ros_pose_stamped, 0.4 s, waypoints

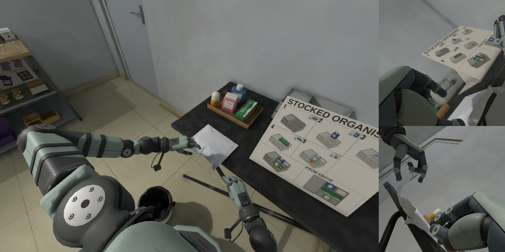R 376 51 765, 50 60 -63, 39 49 78, 0, tips 16 43 101, 18 52 108, 5 33 90, -8 34 52. L 401 217 800, 46 -54 -70, -48 51 -71, 24, tips 12 -14 104, 13 -64 105, 6 -37 62, -8 -34 56. Base. Head 35 48. Camera 117 46 1328, 55 38 -75, 57 -82 0
right_pose: {position: {x: 0.3761, y: 0.0507, z: 0.7651}, orientation: {x: 0.301, y: 0.850, z: 0.406, w: 0.150}}
right_gripper: {position: 0.0000}
right_thumb: {thumb_x: 0.0158, thumb_y: 0.0426, thumb_z: 0.1008}
right_index: {index_x: 0.0181, index_y: 0.0515, index_z: 0.1077}
right_middle: {middle_x: 0.0046, middle_y: 0.0326, middle_z: 0.0902}
right_ring: {ring_x: -0.0084, ring_y: 0.0340, ring_z: 0.0524}
left_pose: {position: {x: 0.4006, y: 0.2169, z: 0.8004}, orientation: {x: -0.336, y: 0.859, z: -0.366, w: 0.126}}
left_gripper: {position: 0.0240}
left_thumb: {thumb_x: 0.0122, thumb_y: -0.0138, thumb_z: 0.1043}
left_index: {index_x: 0.0126, index_y: -0.0641, index_z: 0.1051}
left_middle: {middle_x: 0.0056, middle_y: -0.0368, middle_z: 0.0624}
left_ring: {ring_x: -0.0082, ring_y: -0.0339, ring_z: 0.0558}
base: {forward: 0.0000, left: 0.0000, turn_left: 0.000}
head: {pan: 0.610, tilt: 0.840}

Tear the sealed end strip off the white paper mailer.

right_pose: {position: {x: 0.3764, y: 0.0507, z: 0.7649}, orientation: {x: 0.301, y: 0.850, z: 0.406, w: 0.150}}
right_thumb: {thumb_x: 0.0147, thumb_y: 0.0461, thumb_z: 0.0990}
right_index: {index_x: 0.0185, index_y: 0.0536, index_z: 0.1079}
right_middle: {middle_x: 0.0039, middle_y: 0.0336, middle_z: 0.0919}
right_ring: {ring_x: -0.0084, ring_y: 0.0340, ring_z: 0.0523}
left_pose: {position: {x: 0.3970, y: 0.1788, z: 0.8059}, orientation: {x: -0.449, y: 0.833, z: -0.283, w: 0.159}}
left_gripper: {position: 0.0238}
left_thumb: {thumb_x: 0.0131, thumb_y: -0.0146, thumb_z: 0.1041}
left_index: {index_x: 0.0122, index_y: -0.0650, index_z: 0.1050}
left_middle: {middle_x: 0.0056, middle_y: -0.0368, middle_z: 0.0625}
left_ring: {ring_x: -0.0082, ring_y: -0.0344, ring_z: 0.0555}
base: {forward: 0.0001, left: 0.0001, turn_left: 0.000}
